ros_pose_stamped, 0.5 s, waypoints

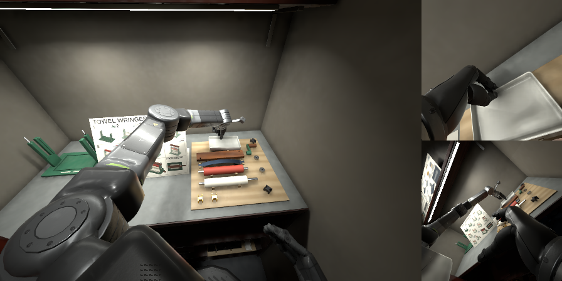R 199 -20 182, -28 96 6, 96 27 3, 96, tips 15 -12 123, 21 106 124, 4 106 125, -13 107 122, -28 104 102. L 656 381 46, 0 0 -100, -75 -66 0, 0, tips 15 -40 124, 24 -51 126, 6 -52 125, -10 -40 59, -21 -40 54. Base. Head 34 40. Camera 61 50 589, 63 43 -65, 57 -82 0
right_pose: {position: {x: 0.1986, y: -0.0204, z: 0.1818}, orientation: {x: -0.404, y: -0.554, z: -0.447, w: 0.575}}
right_gripper: {position: 0.0960}
right_thumb: {thumb_x: 0.0150, thumb_y: -0.0120, thumb_z: 0.1231}
right_index: {index_x: 0.0211, index_y: 0.1056, index_z: 0.1242}
right_middle: {middle_x: 0.0040, middle_y: 0.1063, middle_z: 0.1253}
right_ring: {ring_x: -0.0125, ring_y: 0.1067, ring_z: 0.1216}
right_little: {little_x: -0.0281, little_y: 0.1044, little_z: 0.1022}
left_pose: {position: {x: 0.6562, y: 0.3811, z: 0.0460}, orientation: {x: -0.911, y: 0.413, z: -0.001, w: 0.001}}
left_gripper: {position: 0.0000}
left_thumb: {thumb_x: 0.0150, thumb_y: -0.0397, thumb_z: 0.1242}
left_index: {index_x: 0.0239, index_y: -0.0508, index_z: 0.1259}
left_middle: {middle_x: 0.0062, middle_y: -0.0515, middle_z: 0.1246}
left_ring: {ring_x: -0.0100, ring_y: -0.0402, ring_z: 0.0589}
left_little: {little_x: -0.0212, little_y: -0.0399, little_z: 0.0536}
base: {forward: 0.0000, left: 0.0000, turn_left: 0.000}
head: {pan: 0.602, tilt: 0.700}

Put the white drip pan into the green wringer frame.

right_pose: {position: {x: 0.1980, y: -0.0205, z: 0.1819}, orientation: {x: -0.403, y: -0.555, z: -0.448, w: 0.574}}
left_pose: {position: {x: 0.6552, y: 0.3810, z: 0.0874}, orientation: {x: -0.910, y: 0.414, z: -0.001, w: 0.000}}
left_thumb: {thumb_x: 0.0212, thumb_y: -0.0815, thumb_z: 0.0984}
left_index: {index_x: 0.0172, index_y: -0.0277, index_z: 0.1138}
left_middle: {middle_x: 0.0042, middle_y: -0.0316, middle_z: 0.1126}
left_ring: {ring_x: -0.0106, ring_y: -0.0419, ring_z: 0.0564}
left_little: {little_x: -0.0211, little_y: -0.0406, little_z: 0.0522}
